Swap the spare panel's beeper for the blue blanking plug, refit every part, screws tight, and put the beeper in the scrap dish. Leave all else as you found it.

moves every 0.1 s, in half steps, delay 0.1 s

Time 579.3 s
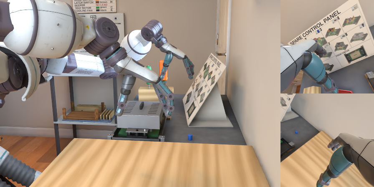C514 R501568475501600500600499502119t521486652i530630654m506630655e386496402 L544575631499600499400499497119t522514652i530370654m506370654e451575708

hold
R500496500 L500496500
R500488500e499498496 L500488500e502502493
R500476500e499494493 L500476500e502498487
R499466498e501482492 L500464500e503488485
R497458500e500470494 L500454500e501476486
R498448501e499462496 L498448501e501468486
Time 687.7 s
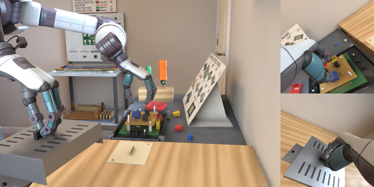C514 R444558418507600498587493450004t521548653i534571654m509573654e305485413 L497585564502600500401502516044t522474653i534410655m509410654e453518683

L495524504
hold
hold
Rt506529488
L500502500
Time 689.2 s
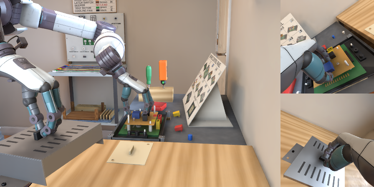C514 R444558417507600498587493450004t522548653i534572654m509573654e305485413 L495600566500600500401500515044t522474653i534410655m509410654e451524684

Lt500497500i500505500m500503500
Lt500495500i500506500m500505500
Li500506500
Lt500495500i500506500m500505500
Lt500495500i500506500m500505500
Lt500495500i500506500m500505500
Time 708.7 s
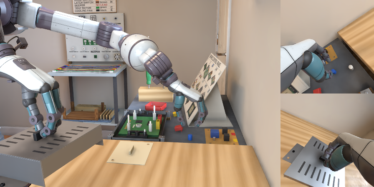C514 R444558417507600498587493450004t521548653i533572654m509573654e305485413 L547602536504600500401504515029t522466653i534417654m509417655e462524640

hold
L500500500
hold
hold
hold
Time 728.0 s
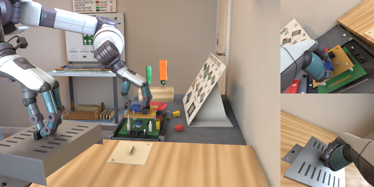C514 R444558417507600498587493450004t521548653i535571654m508573654e305485413 L495593566502600501401502516026t522465653i533418654m509418654e453518684

hold
L498510501
L500520500
L500526500
L500522500e499508498
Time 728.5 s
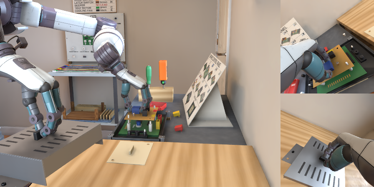C514 R444558417507600498587493450004t521548653i535571654m508573654e305485413 L495596566502600501401502516026t521465653i533418654m509418654e452519684

L498520501e498504501
L500516500
L500512500
L500508500
hold
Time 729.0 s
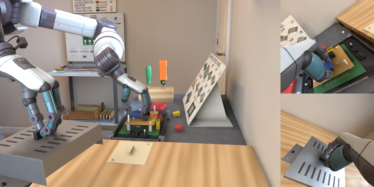C514 R444558417507600498587493450004t521548653i535571654m508573654e305485413 L495600566502600501401502516026t521465653i533418654m509418654e452521683

hold
Lt501480494i499511497m499511496
Lt500493498i500504499m500504498
Lt500501500i500499500m500499500
hold
Li500499500m500499500
Lt500501500i500499500m500499500
Lt500503500i500497500m500497500
Lt500507500i500493500m500493500
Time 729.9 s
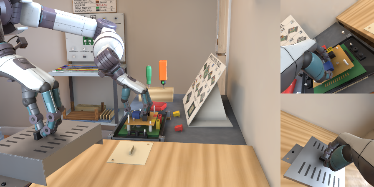C514 R444558417507600498587493450004t521548653i535571654m508573654e305485413 L495600566502600501401502516030t521467653i534416655m509416654e452522683

Lt500507500i500493500
Lt500505500m500496500
Li500499500
hold
hold
hold
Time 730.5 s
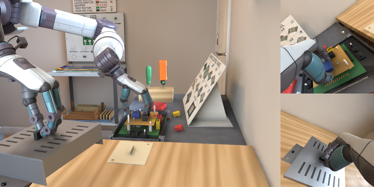C514 R444558417507600498587493450004t521548653i535571654m508573654e305485413 L495600566502600501401502516044t521475653i533410655m509410655e452522683

L501498502
L501484502
L498466501
L498446504e503470510
L500440513e500464518
L504454539e488468542
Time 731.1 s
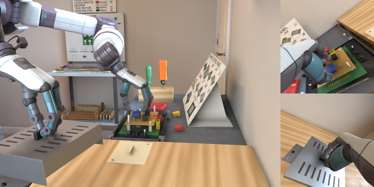C514 R444558417507600498587493450004t521548653i535571654m508573654e305485413 L495593567503600501401503516044t521475653i533410655m509410655e452519684

L506478569e471480564
L505506595498500501500e455488586
Rt506529488i496484493 L508516609e444490595
L507526617e438492594
L509524616499500498500e433492588
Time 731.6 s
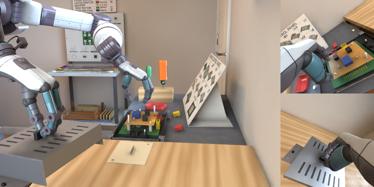C514 R444558418507600498587493450004t521548653i534572654m508573654e305485413 L496591587503600500401503516044t521475653i533410655m509410655e444513701

L508522614e431488582
L506526613e431488577
L507534604e437492564
L505542590e446500548
L505542556e468504527
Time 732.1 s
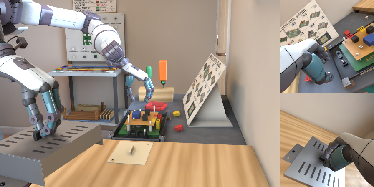C514 R444558418507600498587493450004t521548653i533572654m508573654e305485413 L498598615503600500401503516044t521475653i533410655m509410655e427511722

L502542527
L502526506
hold
hold
hold
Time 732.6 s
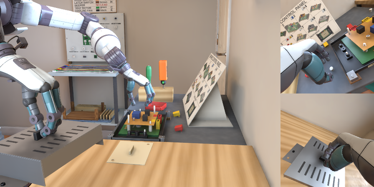C514 R444558417507600498587493450004t521548653i533572654m508573654e305485413 L499605621503600499401503516044t521475653i533410655m509410655e423512725

L504510502500498500500t500498500i500502500m500502500
L511522501t500495500i500505500m500505500
L513536500
L510542499t500496500i500505500m500505500
L503540500t500497500i500504500m500504500
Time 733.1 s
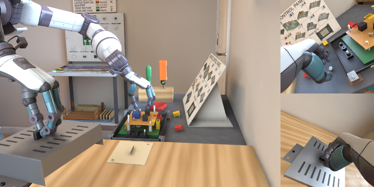C514 R444558417507600498587493450004t521548653i533572654m508573654e305485413 L501610621503600500401503515036t521470653i533414655m509414655e424514724

L501530502t500497500
L498516501t500495499i500503499m500503499
Lt500501500i500501500m499500500
Lt500499500m500501500
Lt501492499i500504500m500504499
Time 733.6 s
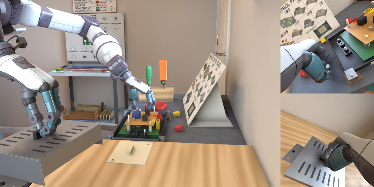C514 R444558417507600498587493450004t521548653i533572654m508573654e305485413 L501615621503600500401503516028t521467652i533418654m509418654e424517722

Lt501490498i499505499m500506498
Lt501488498i499506499m500506498
Lt501490498i499505499m500505499
Li500504499
Lt500495499i500503499m500503500
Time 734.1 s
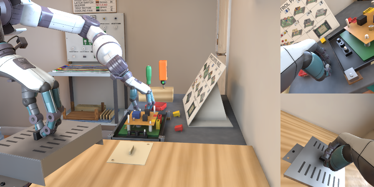C514 R444558417507600498587493450004t521548653i533572654m508573654e305485413 L501615621503600500401503516011t522456651i533425653m509425652e425518722

Lt500495499i500504499m500503500
L501500502
L501488502t501495499i500505499m500503499e501490502
L501474502t501495499e501482504
L500452500t501494499i499505499e496476508
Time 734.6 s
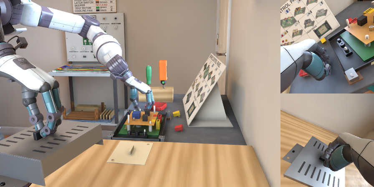C514 R444558417507600498587493450004t521548653i533572654m508573654e305485413 L501614621503600500401503516007t522454651i533426653m509428652e425517722

L499436498i499505499m499503500e495472512
L498414494e495464512
L493410485500500500500t501493498i499506499e499464508
L490416461t502492498i499507498m500503499e516472491
L484438435
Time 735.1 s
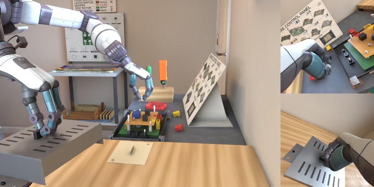C514 R444557418507600498587493450004t521548653i533572654m508573654e305485413 L501594619504600499401504515005t521454651i533426654m508430653e423509725

Rt504529488i497483493 L480464412
L478486400i499508498e560512438
L475500396501502502500t502491497e564516427
L474502399e560518425
L479510413e550522432
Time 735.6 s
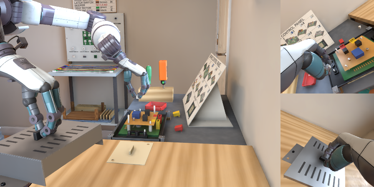C514 R444558417507600498587493450004t521548653i533572654m508573654e305485413 L495588596503600499401503516005t522454651i534427654m508430653e436510713

L483524433e537526445
L492532462e520524465
L497532487e506520485
L500520500e499510496
hold
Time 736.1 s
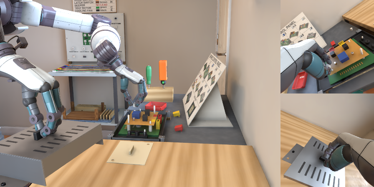C514 R444558417507600498587493450004t521548653i533572654m508573654e305485413 L492594584503600500401503516005t522454651i534427654m508430653e444516701

hold
hold
hold
hold
hold
L498506504493500498500
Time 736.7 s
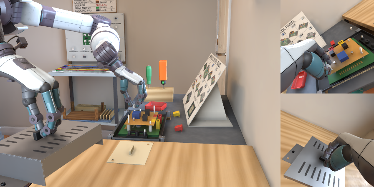C514 R444558417507600498587493450004t521548653i533572654m508573654e305485413 L492595584503600500401503516005t522454651i534427654m508430653e444516701

L497512505489500496500
L497514505
L500510503t503491498i498509497m500502500
L500512500
L500512500
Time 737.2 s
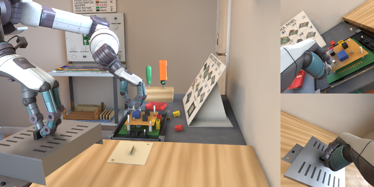C514 R444557418507600498587493450004t521548653i533572654m508573654e305485413 L492597584505600495401506516005t522454651i534427654m508430653e441518703

L500512500
L500510500t503489497i498510497m500503499
hold
hold
hold
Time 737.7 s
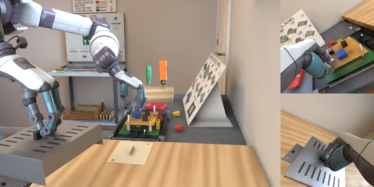C514 R444558418507600498587493450004t521548653i533572654m508573654e305485413 L492600584505600495401506516004t522454652i534427655m509431653e441520703

Lt502492498i499507498
Lt501497499i500502499m500501500
Lt500501500i500499500m500499500
hold
Lt500501500i499499500m500499500
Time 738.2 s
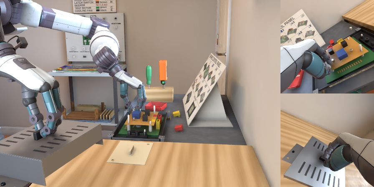C514 R444558417507600498587493450004t521548653i533572654m508573654e305485413 L492600584505600495401506516006t522455653i534426655m509431654e441520703

Lm500498500
Lt500501500i500499500
Lm500498500
hold
hold
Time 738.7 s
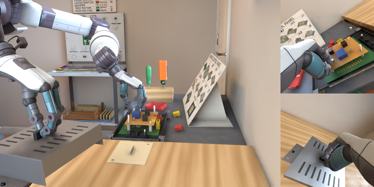C514 R444558417507600498587493450004t521548653i533572654m508573654e305485413 L492600584505600495401506516010t522457653i534425655m509428653e441520703

L500498500m500499500
L502494499503500497500t500501500m500498500
L502488496507500496500t500502501m500498501
Lm500498501
L502496499504500499500
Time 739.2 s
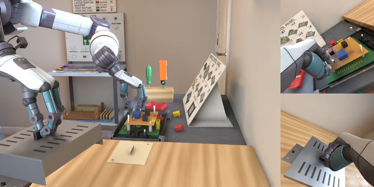C514 R444558418507600498587493450004t521548653i533572654m508573654e305485413 L492599584506600497401507516012t522458653i534425655m509426654e442520702

Lt500501500
hold
Lt500497500i500503500m500501500
Lt500494500i500506500m500505500
Li500506500
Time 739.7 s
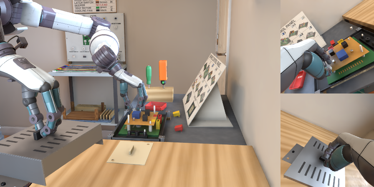C514 R444558418507600498587493450004t521548653i533572654m508573654e305485413 L492598584507600499402507516012t522458653i534426655m509426654e442519701

Lt500494500i500507500m500505500
Lt500500499i500503499m500505500
L500500500i500501499m500505500
Lt500497499i499504499m501500500
Lt501493499i499505499m500500499
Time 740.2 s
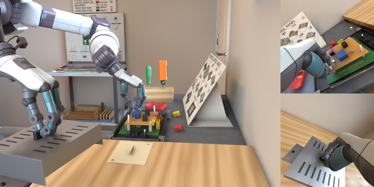C514 R444558417507600498587493450004t521548653i533572654m508573654e305485413 L492598584507600499402507516003t521456653i534431655m509433655e442519701

Lt501490499i499506499m500500499
L500508500t501492498
L500514500
L500518500t501493498e502504496
L500524500e502504496
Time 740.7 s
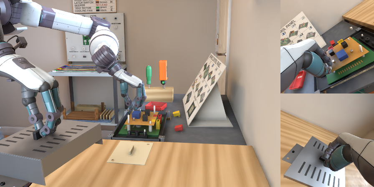C514 R444557418507600498587493450004t521548653i533572654m508573654e305485413 L492598584507600499402507516000t521453653i534434655m509432654e442520701

L500526500
hold
L501518502
L501510502
L501504502
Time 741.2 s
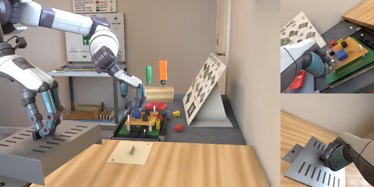C514 R444558418507600498587493450004t521548653i533572654m508573654e305485413 L492599584507600499402507516000t520454654i534434655m509432654e443519701

L501498502
L500496500
Lm500502499
hold
Lt501493498i499504499
Lt501494498
